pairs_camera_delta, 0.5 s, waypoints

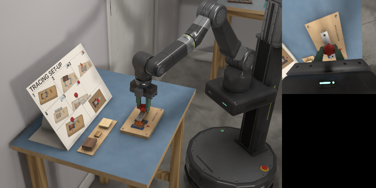R 10 57 1643, 0 83 55, 82 31 -47, 35. Base. Camera 1030, 0 -84 -55

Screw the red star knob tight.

position x=+0 y=+0 z=+0 rotation rx=+0.1 ry=-9.7 rz=-5.7 grip=+12 | base forward=+0 left=+0 turn_left=+0.0
